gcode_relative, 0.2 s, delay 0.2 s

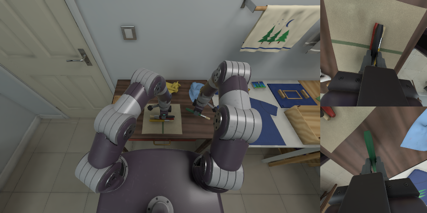R 448 -252 860, 1 0 -100, 88 -48 0, 17. L 431 -24 840, 1 0 -100, -100 1 -1, 17. Base. Head 0 57. Camera 13 -1 1618, 54 0 -84, 0 -100 0

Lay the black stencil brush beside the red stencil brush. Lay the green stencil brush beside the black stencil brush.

T1 G91 G1 X-3.7 Y0.2 Z0.2 A0.1 B0.4 C1.4 S11.0
T2 G91 G1 X-0.2 Y-0.8 Z-1.9 A0.0 B0.0 C0.0 S10.7
